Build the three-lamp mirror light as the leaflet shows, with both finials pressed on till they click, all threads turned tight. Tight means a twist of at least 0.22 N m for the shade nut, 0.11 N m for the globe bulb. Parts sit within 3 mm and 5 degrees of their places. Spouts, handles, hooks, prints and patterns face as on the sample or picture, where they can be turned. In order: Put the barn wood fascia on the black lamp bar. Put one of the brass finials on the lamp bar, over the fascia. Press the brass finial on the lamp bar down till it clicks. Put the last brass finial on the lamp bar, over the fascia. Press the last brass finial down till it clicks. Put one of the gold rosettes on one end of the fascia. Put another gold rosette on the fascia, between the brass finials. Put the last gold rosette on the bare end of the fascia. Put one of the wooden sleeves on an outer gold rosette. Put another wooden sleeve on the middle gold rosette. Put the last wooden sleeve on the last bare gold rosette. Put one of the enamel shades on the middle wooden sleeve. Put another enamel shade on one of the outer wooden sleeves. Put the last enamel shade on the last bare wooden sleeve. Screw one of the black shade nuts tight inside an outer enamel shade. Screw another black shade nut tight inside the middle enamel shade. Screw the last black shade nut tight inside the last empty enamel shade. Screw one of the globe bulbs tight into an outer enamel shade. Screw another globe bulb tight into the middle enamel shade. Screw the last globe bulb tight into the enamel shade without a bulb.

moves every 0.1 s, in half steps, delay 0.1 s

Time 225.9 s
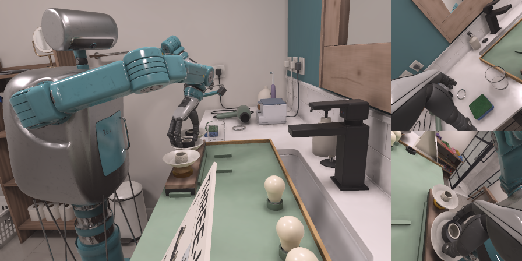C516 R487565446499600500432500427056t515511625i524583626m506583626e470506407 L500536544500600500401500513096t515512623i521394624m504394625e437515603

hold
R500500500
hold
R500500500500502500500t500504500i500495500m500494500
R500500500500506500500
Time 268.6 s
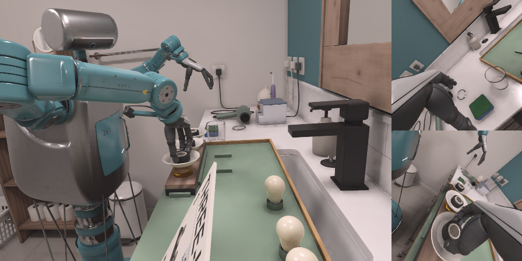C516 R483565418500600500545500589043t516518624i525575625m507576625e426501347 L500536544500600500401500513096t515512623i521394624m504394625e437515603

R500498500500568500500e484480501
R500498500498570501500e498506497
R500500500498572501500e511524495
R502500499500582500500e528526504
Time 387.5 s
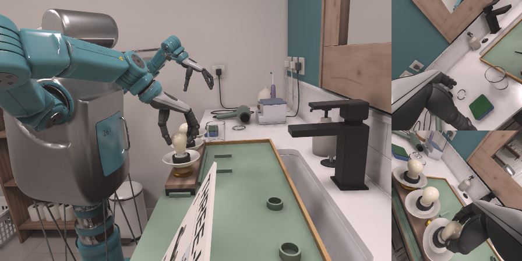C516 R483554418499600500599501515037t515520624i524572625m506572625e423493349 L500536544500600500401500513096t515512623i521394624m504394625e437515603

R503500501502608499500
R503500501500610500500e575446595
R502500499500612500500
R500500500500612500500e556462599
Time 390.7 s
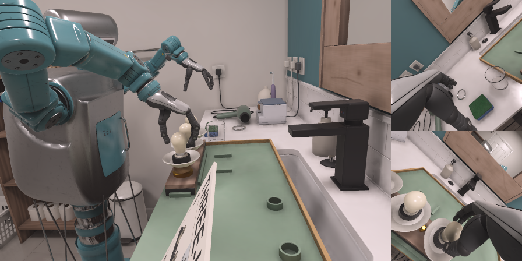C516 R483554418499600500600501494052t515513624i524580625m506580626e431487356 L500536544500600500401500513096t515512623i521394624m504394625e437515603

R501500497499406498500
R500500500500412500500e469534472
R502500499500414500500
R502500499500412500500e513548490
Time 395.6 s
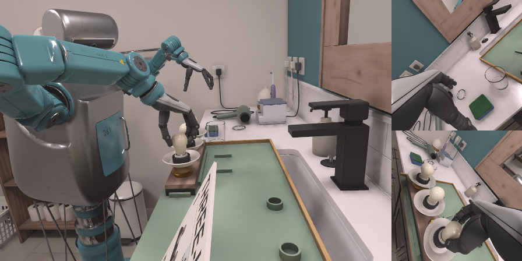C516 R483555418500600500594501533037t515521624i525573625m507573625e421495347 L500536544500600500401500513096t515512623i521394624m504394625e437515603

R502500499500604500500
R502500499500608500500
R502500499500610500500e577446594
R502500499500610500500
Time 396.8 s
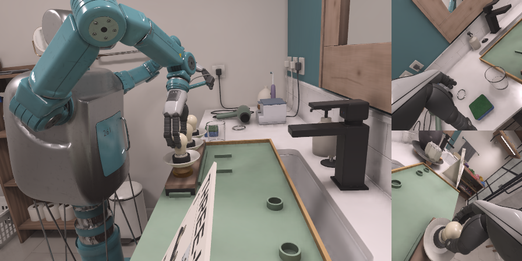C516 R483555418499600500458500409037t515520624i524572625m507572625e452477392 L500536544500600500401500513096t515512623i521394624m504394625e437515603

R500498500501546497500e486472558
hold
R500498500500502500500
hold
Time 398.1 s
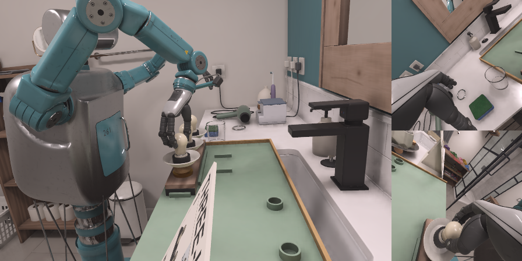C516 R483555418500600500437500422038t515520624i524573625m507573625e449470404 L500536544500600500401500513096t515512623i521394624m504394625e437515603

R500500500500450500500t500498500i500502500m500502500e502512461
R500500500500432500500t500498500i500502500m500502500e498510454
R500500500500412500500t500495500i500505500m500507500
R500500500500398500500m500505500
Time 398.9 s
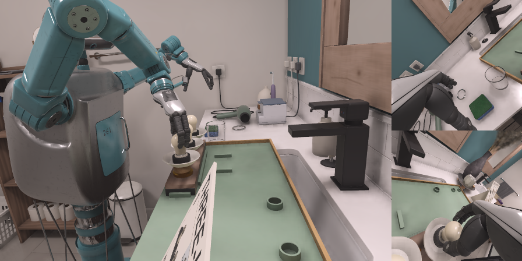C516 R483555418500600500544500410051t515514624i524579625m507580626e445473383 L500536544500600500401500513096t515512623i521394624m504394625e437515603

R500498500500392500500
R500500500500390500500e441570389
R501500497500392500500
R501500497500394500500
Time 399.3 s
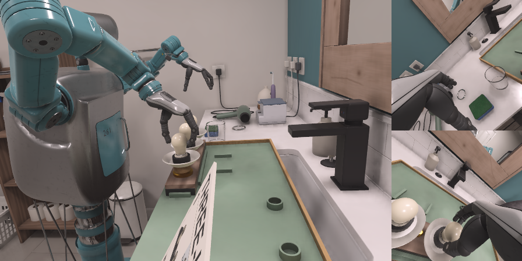C516 R483555418499600500595501468052t515513624i524580625m507581626e434483361 L500536544500600500401500513096t515512623i521394624m504394625e437515603

R500500500499400498500
R500500500502408499500e456548459
R502500499500412500500
R502500499500412500500e496548482
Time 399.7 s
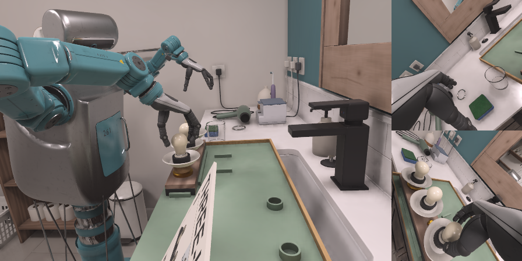C516 R483555418499600500592500540052t515513624i524580625m507580626e422497347 L500536544500600500401500513096t515512623i521394624m504394625e437515603

R502500499499412498500e516562488
R502502499500408500500e535566495
R500502500500402500500
R498502501500396500500
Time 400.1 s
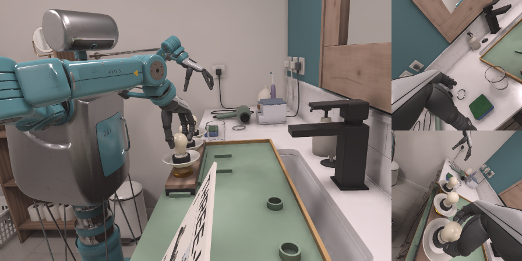C516 R483555418500600500549501587052t515513624i524580625m507580626e424509344 L500536544500600500401500513096t515512623i521394624m504394625e437515603

R500500500500392500500
R501500502502390499500e579506548
R501500502502390499500
R498500501499390498500e577496563
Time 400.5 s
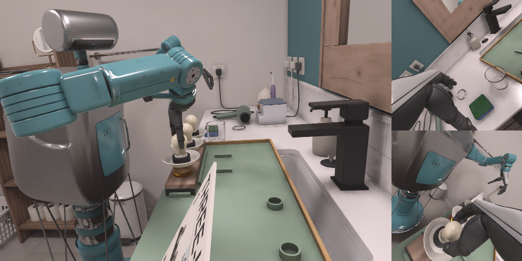C516 R483555418500600500474499596052t515513624i524580625m507580626e439512351 L500536544500600500401500513096t515512623i521394624m504394625e437515603

R498502501499390498500e570488567
R500500500497390499500
R502500499497390499500e555488570
R500500500498392497500e540464565
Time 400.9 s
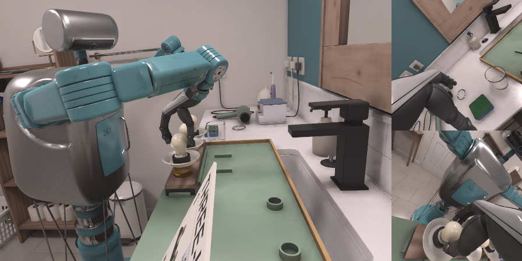C516 R483555418500600501412499548052t515513624i524580625m507581626e453512365 L500536544500600500401500513096t515512623i521394624m504394625e437515603

R501500502498392497500e524436562
R500500500499390498500e512422561 Le498500501
R499500498499392498500e503430550
R499500498500406500500e497446537
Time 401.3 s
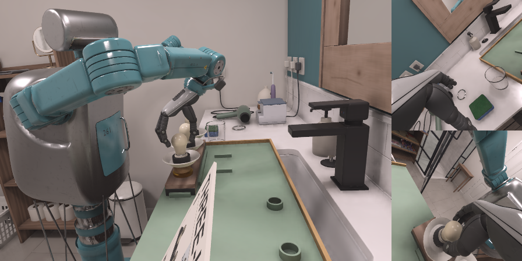C516 R483555418500600501405500470052t515513624i524580625m507581626e459501378 L500536544500600500401500513096t515512623i521394624m504394625e437515603

R502500499500424500500e495464522
R500500500500454500500
R500500500500482500500
hold
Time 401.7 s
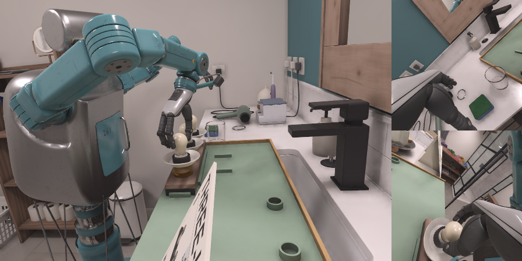C516 R483555418500600500435500424052t515513624i524580625m507581626e459493383 L500536544500600500401500513096t515512623i521394624m504394625e437515603

hold
hold
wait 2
R500502500
hold
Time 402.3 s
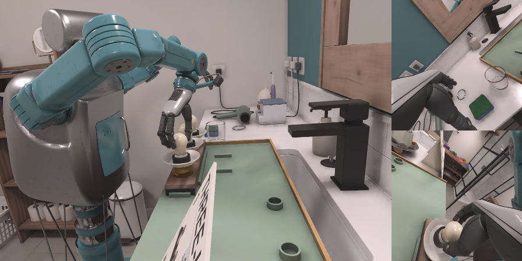C516 R483555418500600500436500423052t515513624i524580625m507581626e459493383 L500536544500600500401500513096t515512623i521394624m504394625e437515603

hold
hold
R500500500500508500500t500505500i500496500m500495499
R500500500500520500500i500495500m500494499
R500500500500540500500t500505500i500495500m500495500
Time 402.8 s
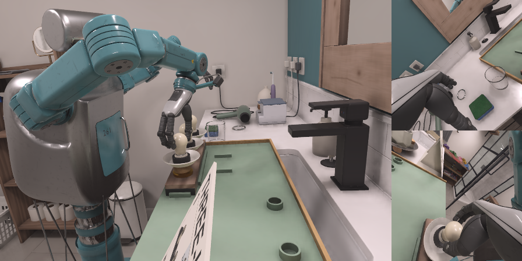C516 R483555418500600500434500425050t515514624i524579625m507579626e459493383 L500536544500600500401500513096t515512623i521394624m504394625e437515603

R500500500500560500500t500504500i500495500m500495500e499504494
R500500500500582500500t500504500i500495500m500495500
R500500500500596500500t500504500i500495500m499500500e490504476
R500502500500602500500i499498499m500497499
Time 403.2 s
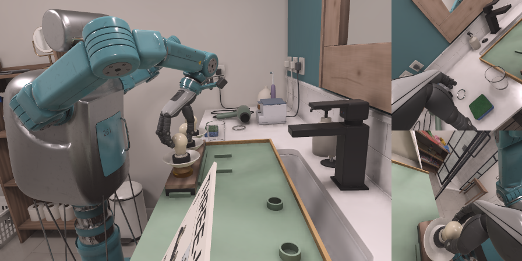C516 R483555418500600500409500458040t515519624i524574625m507574626e458494381 L500536544500600500401500513096t515512623i521394624m504394625e437515603

R501500502500604500500t501512498i499495499m500493498e475502456
R500500500501604502500t502518496i499492498m500490497
R502500499500604500500t502515497i499493499m500492498e458526427
R500500500500604500500
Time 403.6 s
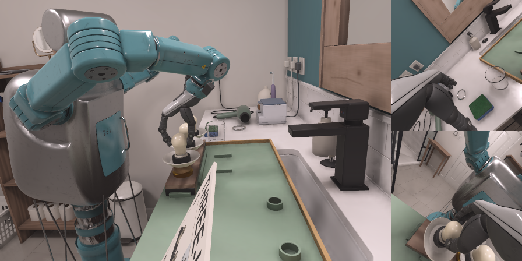C516 R483555418500600500406500533037t515521624i524573625m506573625e453495372 L500536544500600500401500513096t515512623i521394624m504394625e437515603

R500500500500604500500i498492499e442530425
R500500500500604500500t501517496i498491498m500491497
R500498500500604500500t501518495
R500498500500606500500t501519495i499490498m500490497e423492451
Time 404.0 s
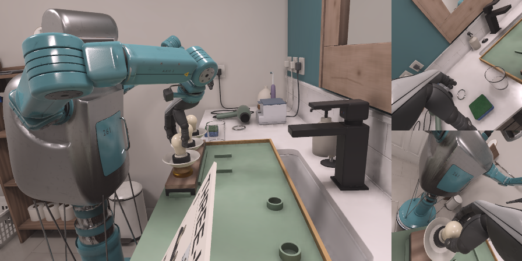C516 R483555418500600499455501589037t516521624i524573625m507573625e441501356 L500536544500600500401500513096t515512623i521394624m504394625e437515603

R500498500502604499500
R500498500502598499500e432478474
R500498500503594501500
R501498502501588502500
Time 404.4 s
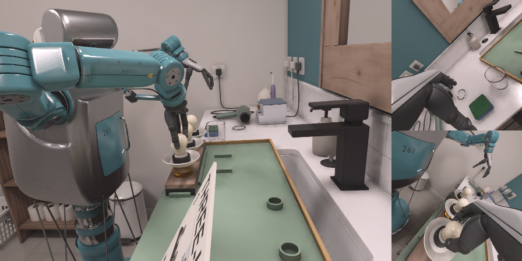C516 R483555418500600499528500596037t515521624i525572625m507573625e426498348 L500536544500600500401500513096t515512623i521394624m504394625e437515603

R501498502500580500500
R501498502500576500500e486478504
R500498500500576500500e503506498
R502498499500580500500e522514501
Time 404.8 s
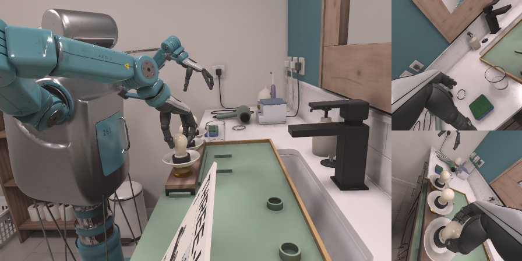C516 R483555418500600500577500563036t514521624i525572625m507573625e419492348 L500536544500600500401500513096t515512623i521394624m504394625e437515603

R502498499500586500500e540502515
R501498502500596500500
R501498502500602500500
R503498501502606499500e570440584
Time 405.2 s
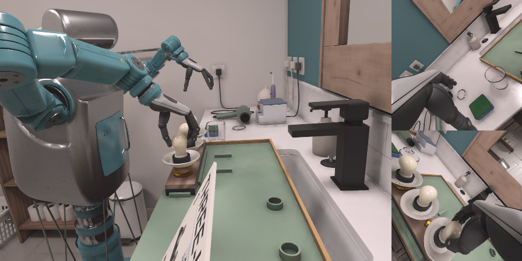C516 R483555418499600500600501506037t515521624i525572625m507573625e427491352 L500536544500600500401500513096t515512623i521394624m504394625e437515603

R502498499502606499500
R502498499500606500500e564456597
R500498500498596501500
R500498500500570500500
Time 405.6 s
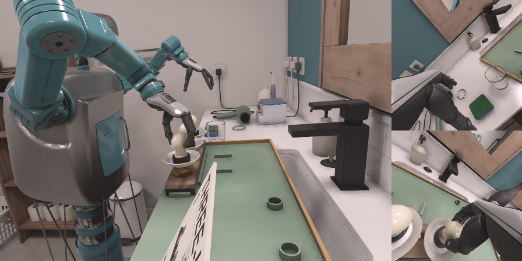C516 R483556418500600500576500435037t514521624i525572625m507572625e441480370 L500536544500600500401500513096t515512623i521394624m504394625e437515603

R500498500500550500500
R500496500500540500500t504520495
R500496500501538502500e509490530
R500498500501538502500
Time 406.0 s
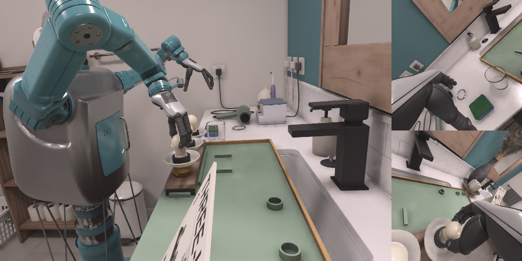C516 R483556418500600500542500409036t513521624i525572625m507573625e448479380 L500536544500600500401500513096t515512623i521394624m504394625e437515603

R500496500500534500500t506520495i498491498e507490526
R500496500500526500500
R500496500500518500500
R500496500500514500500t508520496m499490497
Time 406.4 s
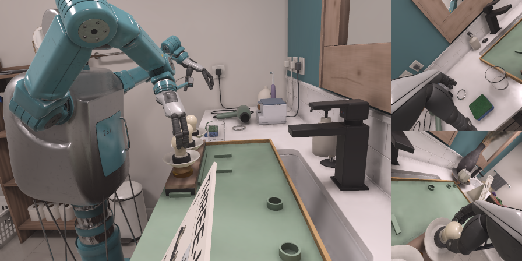C516 R483556418500600500520500402036t512521624i525572625m507573625e449477385 L500536544500600500401500513096t515512623i521394624m504394625e437515603

R500496500500512500500
R500500500500498500500
hold
Rt510520495i497491498
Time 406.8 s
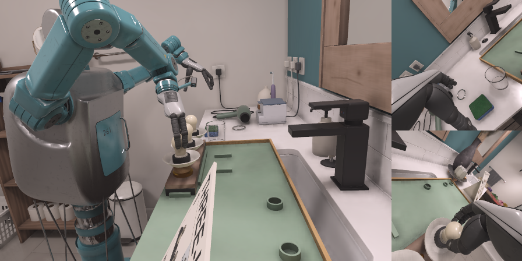C516 R483556418500600500516500401036t512521624i525571625m506573625e450477385 L500536544500600500401500513096t515512623i521394624m504394625e437515603

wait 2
Rt507515497i498493499m500493498
R500500500500500500500t503505499i499498499m500497499
Rt500499500i500501500m500501500
R500498500t500499500i500501500m500501500
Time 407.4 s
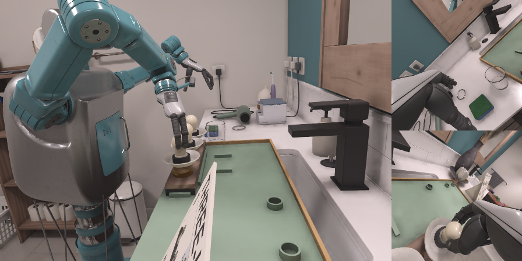C516 R483556418500600500518500402038t512520624i525572625m506573625e450477385 L500536544500600500401500513096t515512623i521394624m504394625e437515603

R500488500t500499500i500502500m500502500
R500474500t500498500i500502500m500502500
R500452500t501494500i500505500m500505500
R500436500t502489500i500510500m500510500
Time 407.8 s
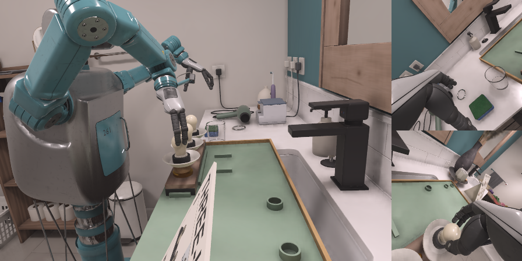C516 R483552418500600500517500402043t512518624i525575625m506576625e448476385 L500536544500600500401500513096t515512623i521394624m504394625e437515603

R500434496500488500500t502489500i499512500m500511500
R502442487500474500500t502493500
R505450474500466500500
R508456460500466500500
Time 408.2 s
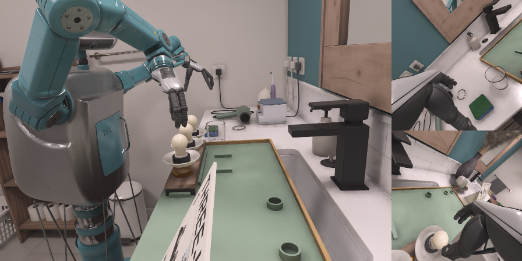C516 R484538416500600500529500404065t514507624i524587625m506587625e442472381 L500536544500600500401500513096t515512623i521394624m504394625e437515603

R511462446500464500500e451506439
R514470435500464500500
R513474429500464500500
R513478429498464501500
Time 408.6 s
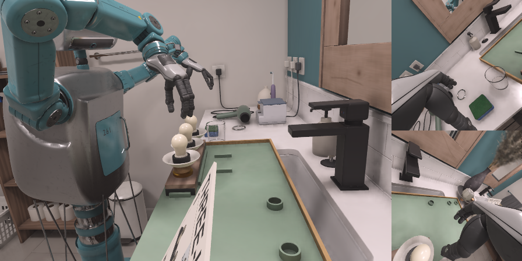C516 R486531404500600501553501415066t515506624i524588625m506588625e432474368 L500536544500600500401500513096t515512623i521394624m504394625e437515603

R514478431497464499500
R512480436499468498500
R509484450500474500500e470542460
R506490468500482500500e484532474
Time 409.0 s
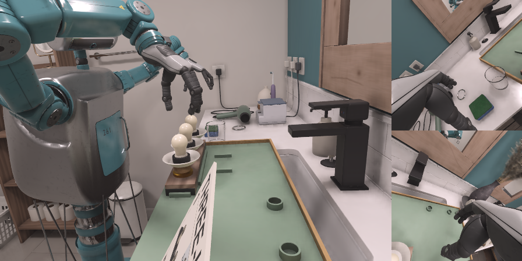C516 R489526390500600500572500431066t515506624i524588625m506588625e422482354 L500536544500600500401500513096t515512623i521394624m504394625e437515603

R504496483e494518487
hold
hold
hold
